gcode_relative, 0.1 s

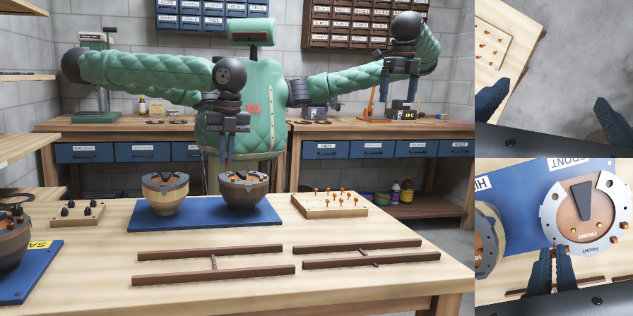R 696 -412 987, -1 -2 -100, 28 96 -2, 8. L 734 147 1141, 0 0 -100, 0 100 0, 110. Base. Camera 1479 -758 1198, -87 42 -24, 43 90 2

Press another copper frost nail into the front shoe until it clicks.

T1 G91 G1 X0.0 Y-0.6 Z-3.6 A0.2 B-0.1 C0.3 S0.0
